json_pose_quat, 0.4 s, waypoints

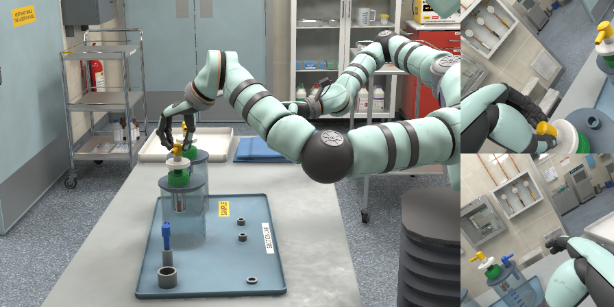R 522 -124 203, 34 91 -24, 94 -35 0, 81, tips 13 -28 91, 18 107 92, 3 108 93. L 657 238 237, 9 -3 -100, -99 13 -9, 18, tips 13 -22 105, 17 -53 106, 4 -52 105. Base. Camera 222 1432 620, 25 -92 -30, -97 -25 -2
{"right": {"position": [0.522, -0.124, 0.203], "rotation": [0.352, -0.648, -0.446, -0.507], "gripper": 0.081, "thumb": [0.013, -0.028, 0.091], "index": [0.018, 0.107, 0.092], "middle": [0.003, 0.108, 0.093]}, "left": {"position": [0.657, 0.238, 0.237], "rotation": [0.023, -0.660, 0.750, -0.043], "gripper": 0.018, "thumb": [0.013, -0.022, 0.105], "index": [0.017, -0.053, 0.106], "middle": [0.004, -0.052, 0.105]}, "base": [0.000, 0.000, 0.000]}

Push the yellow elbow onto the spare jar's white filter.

{"right": {"thumb": [0.013, -0.028, 0.092], "middle": [0.004, 0.108, 0.093]}, "left": {"position": [0.657, 0.236, 0.252], "rotation": [0.010, -0.755, 0.656, -0.017], "gripper": 0.026, "thumb": [0.013, -0.020, 0.105], "index": [0.017, -0.058, 0.105], "middle": [0.004, -0.060, 0.105]}, "base": [0.000, -0.001, -0.001]}
